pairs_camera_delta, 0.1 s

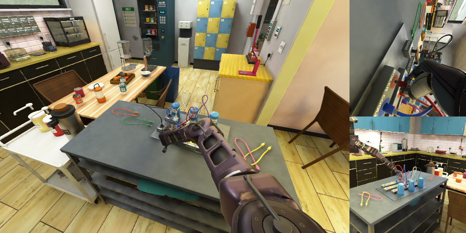R 9 106 863, 64 22 74, -59 -47 66, 3, tips 13 28 104, 13 50 105, 6 38 52, -8 37 47, -18 35 42. Base. Head -37 38. Camera 685, 0 -79 -62

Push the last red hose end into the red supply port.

position x=-1 y=+1 z=+1 rotation rx=-0.5 ry=-0.5 rz=+0.5 grip=-3 thumb thumb_x=+2 thumb_y=+17 thumb_z=-6 index index_x=+3 index_y=-17 index_z=-7 middle middle_x=+0 middle_y=+0 middle_z=+0 ring ring_x=+0 ring_y=+0 ring_z=+0 little little_x=+0 little_y=+0 little_z=+0 | base forward=+0 left=+0 turn_left=+0.0 | head pan=-0.1 tilt=+0.0
